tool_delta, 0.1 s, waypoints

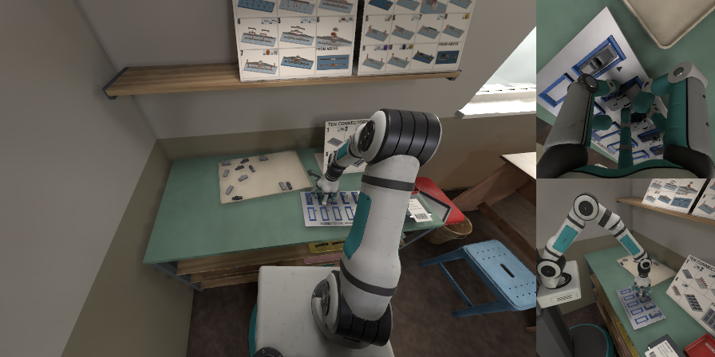R 278 764 520, -5 100 -3, 100 5 6, 38, tips 0 -27 147, 25 -8 108, 16 22 146, -16 22 147, -25 -9 108. Base. Camera 794, 0 77 64, 100 0 0

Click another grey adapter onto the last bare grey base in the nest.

R500499491500500500501t500500500i500500500m500501501r500500500l500500501 B500500500
